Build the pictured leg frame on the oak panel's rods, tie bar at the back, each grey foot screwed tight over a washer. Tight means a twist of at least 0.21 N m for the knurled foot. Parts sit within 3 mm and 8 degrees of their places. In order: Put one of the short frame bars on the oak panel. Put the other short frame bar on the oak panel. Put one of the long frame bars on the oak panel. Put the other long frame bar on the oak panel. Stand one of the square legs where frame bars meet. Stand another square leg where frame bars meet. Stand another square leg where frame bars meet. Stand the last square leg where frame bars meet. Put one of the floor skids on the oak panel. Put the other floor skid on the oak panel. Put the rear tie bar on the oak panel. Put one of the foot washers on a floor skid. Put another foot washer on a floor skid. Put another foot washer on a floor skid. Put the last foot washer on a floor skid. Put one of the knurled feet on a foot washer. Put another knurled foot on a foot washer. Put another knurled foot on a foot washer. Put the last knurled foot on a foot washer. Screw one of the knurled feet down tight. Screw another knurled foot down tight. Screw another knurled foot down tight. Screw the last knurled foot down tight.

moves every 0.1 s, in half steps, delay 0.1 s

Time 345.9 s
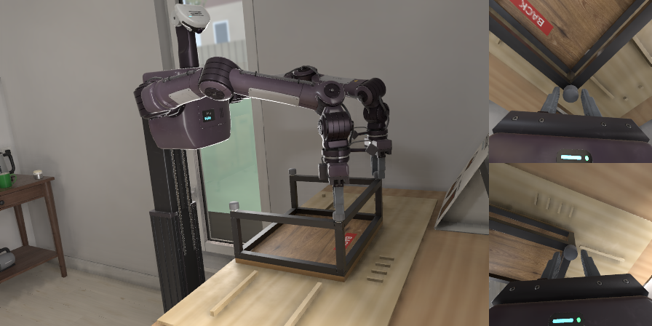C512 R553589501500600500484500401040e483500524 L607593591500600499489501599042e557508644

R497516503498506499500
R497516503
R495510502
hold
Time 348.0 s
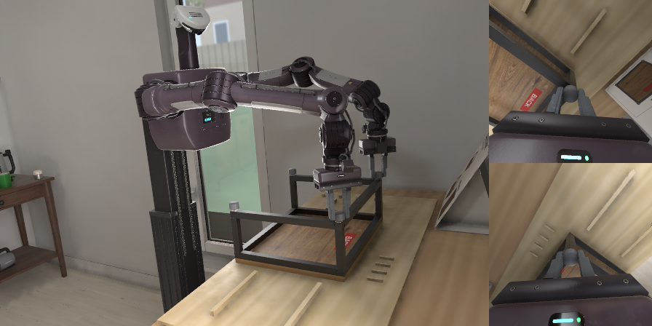C512 R553593501500600500400500498028e483507524 L607593591500600500599500485028e556500643

R496498505500576500500 L493498501500604500500
R497498505500576500500e514506513 L493498501500604500500e500512487
R498498504498576499500 L493498501498604499500
R498498504498574499500e511506514 L493498501499604502500e498506486
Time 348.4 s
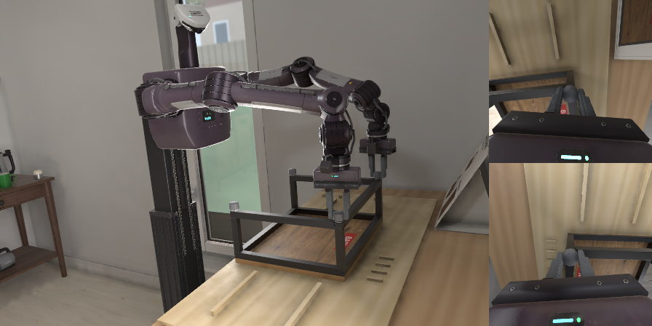C512 R552593501499600500416499554028e484507524 L607593591500600500558500419028e556500643

R498498504501576498500 L493498501499604502500e496512485
R498498504501576498500e510504511 L493498501500602500500e499512488
R498498504499576497500 L493498501500604500500e497510488
R498498504499576497500e511504510 L493498501499604502500e494510489
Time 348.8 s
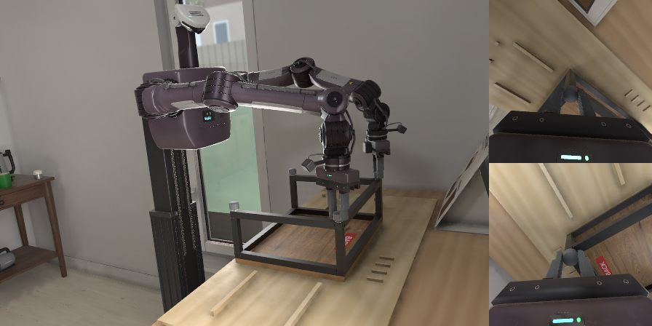C512 R552594501499600500459500591028e483507524 L607593591500600500483500401028e556501643

R499498502499576497500 L493496501499604502500e497508488
R499498502498574499500e515506516 L493496501500604500500
R499498502498576499500 L495496502500604500500e498506490
R499498502499576497500e512506512 L495496502499604502500e497516492
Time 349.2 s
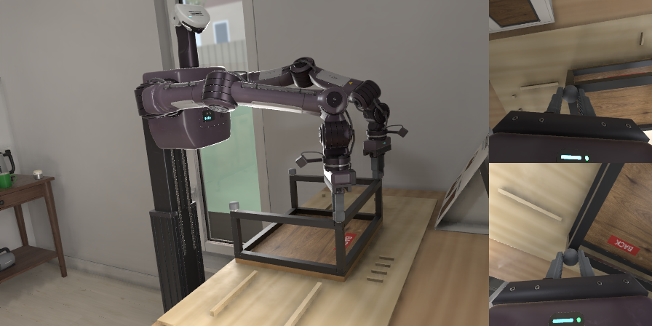C512 R552594501499600500516500599028e484507525 L607594591500600500417500444028e556500643

R499498502499576497500 L495496502499604502500e497510488
R499498502499576497500e510506511 L495496502500604500500e495506491
R499498502499576497500e510502511 L495496502500604500500e495508491
R497496501498576499500 L495496502500604500500
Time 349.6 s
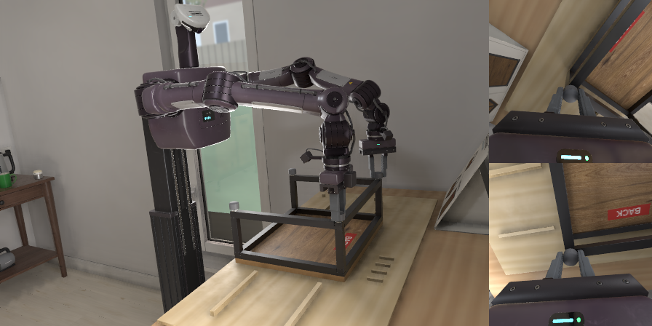C512 R552594501499600501568500573028e484507524 L607594591500600500402500520028e556501643

R498496499498570499500 L495496502500596500500e495498487
R498496499499544497500 L495496502500558500500
L495496502500520500500
hold
